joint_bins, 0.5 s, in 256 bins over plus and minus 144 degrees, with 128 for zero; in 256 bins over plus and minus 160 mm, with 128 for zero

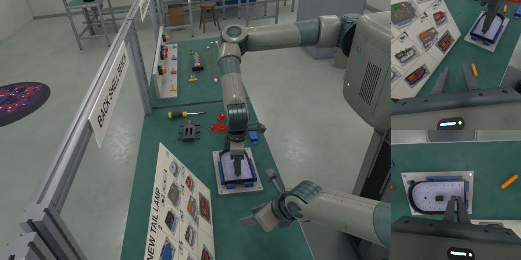R joints 92 9 -114 97 -91 66 -82, 543 34 912, -1 0 -100, 17 98 0, 8. L joints 105 69 -130 122 -102 29 3, 549 289 974, 36 -47 -81, -79 -61 0, 40. Torso joints 794. Base. Camera 671 804 1705, 2 -80 -60, -99 5 -10

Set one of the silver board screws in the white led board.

128 128 128 128 128 128 128 0 128 128 128 128 128 128 128 79 128 128 128 128
